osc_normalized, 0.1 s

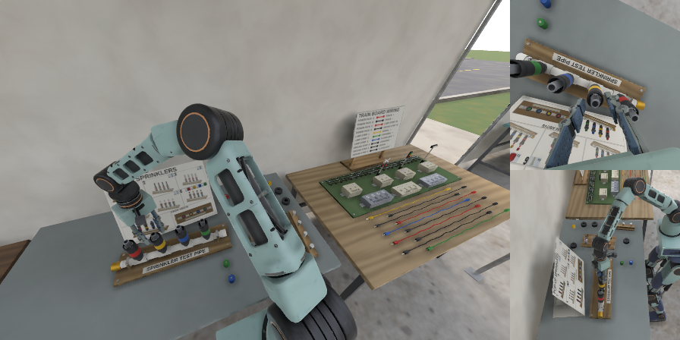R 462 348 171, 0 1 -100, -61 79 1, 46. Base. Camera 1 106 755, 74 -27 -62, -34 -94 0

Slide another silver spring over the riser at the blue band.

[0.000, 0.000, 0.000, 0.000, 0.000, 0.000, 0.28, 0.000, 0.000, 0.000]
